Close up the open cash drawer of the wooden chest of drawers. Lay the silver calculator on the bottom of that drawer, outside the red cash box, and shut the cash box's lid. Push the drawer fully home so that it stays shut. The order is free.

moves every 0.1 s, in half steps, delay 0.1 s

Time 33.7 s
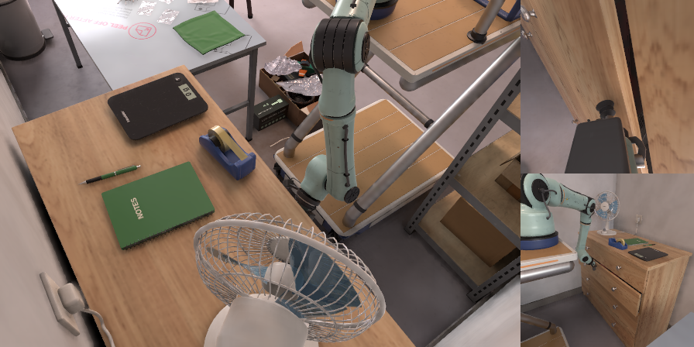C555 R535755380453570446438430464040e551628420

R470492481
R469492479
R471492479
R474492483
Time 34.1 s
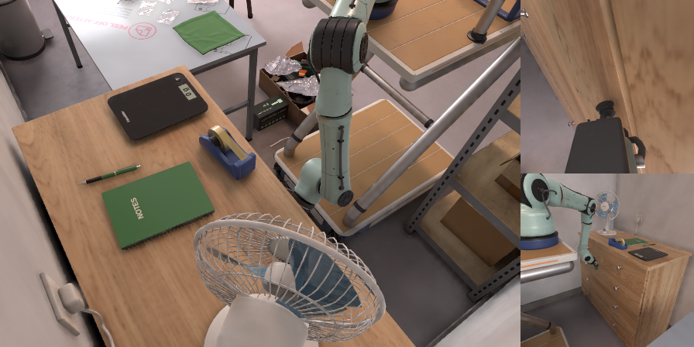C555 R531755377453570446439430463040e550629420

R480492488
hold
R485492490
hold
R487490491
R498482500e490488501
R510474513
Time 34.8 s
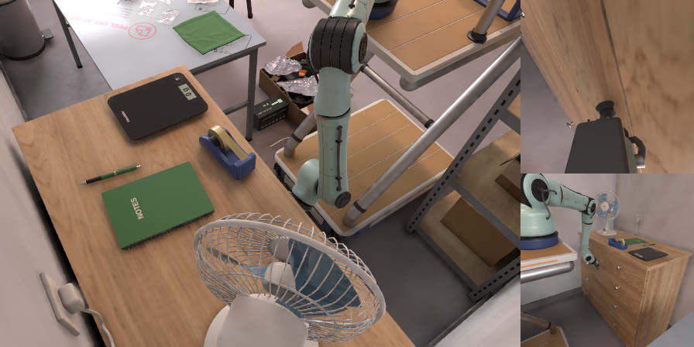C555 R530755377453570446439430463040e550629420

R528466529
R545462543
R550460547
R548464545e509468495
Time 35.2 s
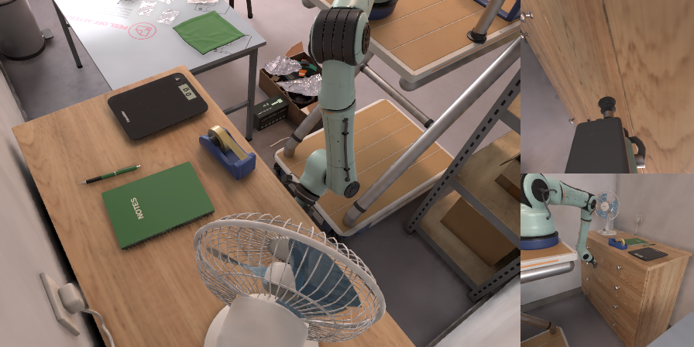C555 R535748382452569446439430464040e550622419

R540472536e506476497
R527478525
R514488514
hold
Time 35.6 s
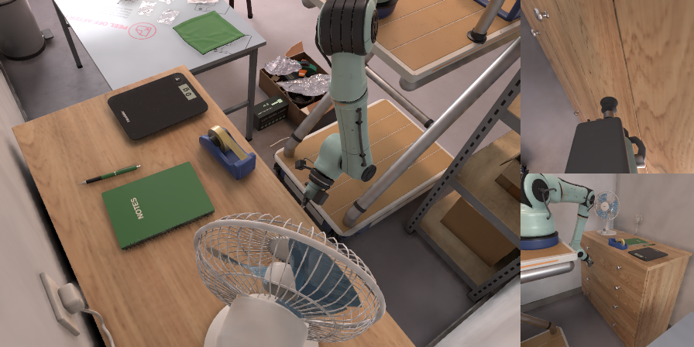C555 R544742390453569446439430464040e552616419

hold
hold
hold
hold
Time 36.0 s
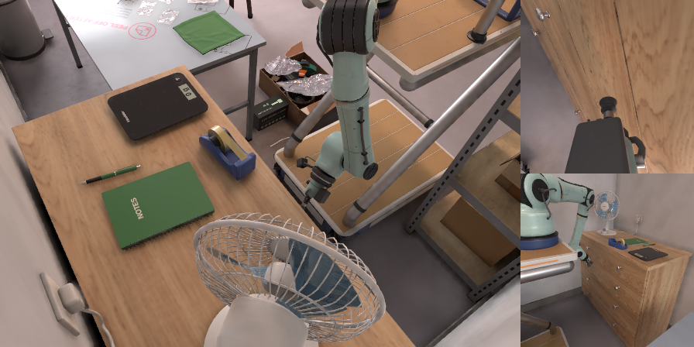C555 R544742390452569446439430464040e552616418

hold
hold
hold
hold
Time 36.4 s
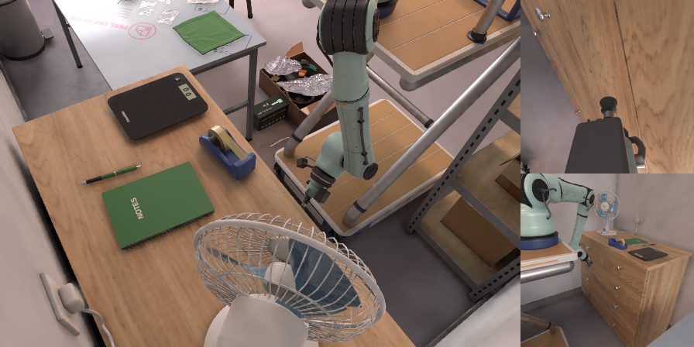C555 R544742390452569446439430464040e552616418

done
